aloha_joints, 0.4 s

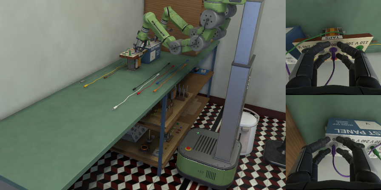R joints 10 14 53 55 135 132 28, 637 -285 164, 30 0 -95, -8 100 -3, 14, tips 18 -15 147, 18 15 147, -18 15 147, -18 -15 147. L joints -15 22 34 70 121 140 43, 636 76 164, 31 2 -95, 9 99 5, 15, tips 18 15 147, 18 -15 147, -18 -15 147, -18 15 147. Torso joints 687. Base. Camera -277 1800 742, 40 -80 -44, -89 -46 3
[-0.257, 0.389, 0.591, 1.223, 2.105, 2.437, 0.746, 0.12, 0.018, 0.015, 0.147, 0.018, -0.015, 0.147, -0.018, -0.015, 0.147, -0.018, 0.015, 0.147, 0.178, 0.237, 0.928, 0.959, 2.354, 2.298, 0.489, 0.11, 0.018, -0.015, 0.147, 0.018, 0.015, 0.147, -0.018, 0.015, 0.147, -0.018, -0.015, 0.147, 0.687, 0.000, 0.000, 0.000]

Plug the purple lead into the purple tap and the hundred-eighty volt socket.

[-0.235, 0.421, 0.638, 1.180, 2.090, 2.526, 0.686, 0.12, 0.018, 0.015, 0.146, 0.018, -0.016, 0.147, -0.018, -0.015, 0.147, -0.018, 0.016, 0.147, 0.187, 0.283, 0.965, 0.907, 2.325, 2.378, 0.442, 0.11, 0.018, -0.015, 0.146, 0.018, 0.015, 0.147, -0.018, 0.016, 0.147, -0.018, -0.016, 0.147, 0.687, 0.000, 0.000, 0.000]
